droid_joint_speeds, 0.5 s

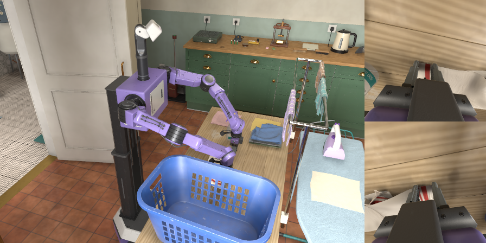R joints 86 17 52 62 -56 -63 59, 578 -146 817, 0 0 -100, -2 -100 0, 35. L joints 81 23 63 64 -64 -69 58, 578 171 818, 0 0 -100, -2 -100 0, 34. Torso joints 840. Base. Camera 761 -1435 2032, -27 80 -53, 95 31 -1

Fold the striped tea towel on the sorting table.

[-0.03, -0.02, 0.00, -0.04, 0.01, 0.01, -0.02, 0.62, -0.02, -0.02, 0.00, -0.04, 0.00, 0.01, -0.02, 0.64, 0.000, 0.000, 0.000, 0.000]
